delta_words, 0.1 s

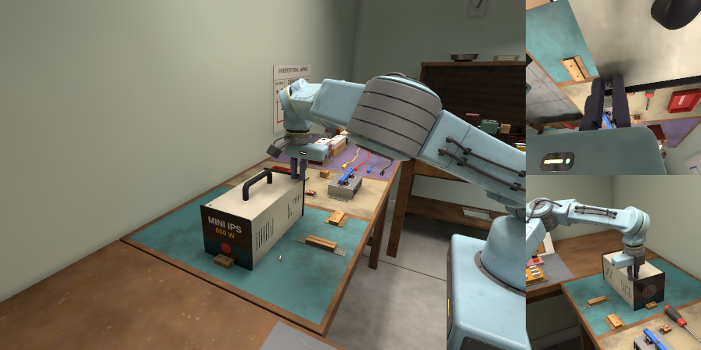R 85 278 705, -1 100 0, -86 -1 51, 12. Camera 1209, 0 37 93, 100 1 0

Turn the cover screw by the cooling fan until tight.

R right 2 away 8 tipaway 0
